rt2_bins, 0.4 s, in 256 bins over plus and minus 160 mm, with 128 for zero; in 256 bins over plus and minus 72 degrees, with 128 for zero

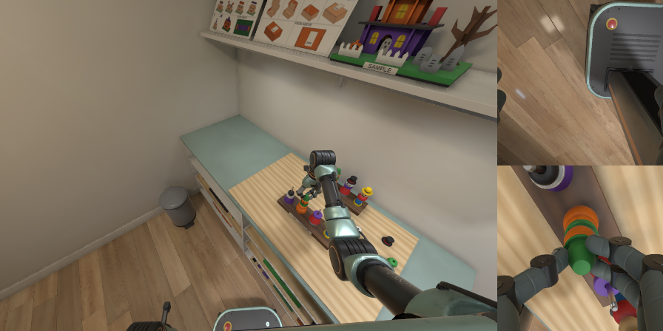R 558 -297 965, 0 0 -100, 17 -99 0, 13, tips 0 -17 145, 12 13 146, -12 15 146. L 124 250 806, 0 0 -100, -1 -100 0, 126, tips 0 75 145, 12 -74 147, -12 -74 147. Base. Camera 132 -5 1614, 70 -4 -71, -5 -100 0

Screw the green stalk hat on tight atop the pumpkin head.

0 129 128 127 128 128 50 255 128 128 128 128 128 128 128 128 128 128 128 128 128 128 128 0 128 128 128 128 128 128 128 128 128 128 128 128
